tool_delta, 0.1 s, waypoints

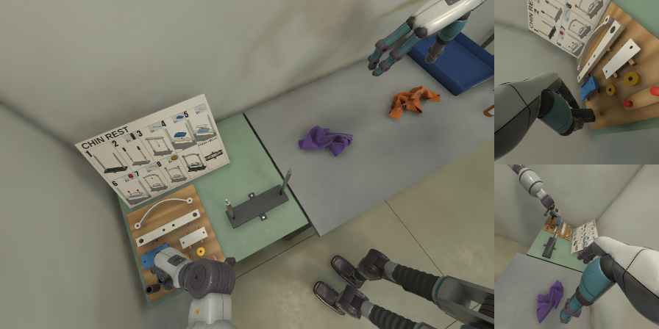R 376 402 447, 0 100 0, -98 0 -22, 119, tips 21 -14 152, 30 130 154, 6 130 155. L -262 749 -44, -45 76 -47, 72 0 -70, 6, tips 21 -39 153, 23 -78 154, 9 -54 82. Base. Camera 837, -2 91 40, 100 2 0

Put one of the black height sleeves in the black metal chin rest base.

R500499500500500500500t500500500i500500500m500500500 L492501450498502498494t501490498i501509498m500500497 B500500500
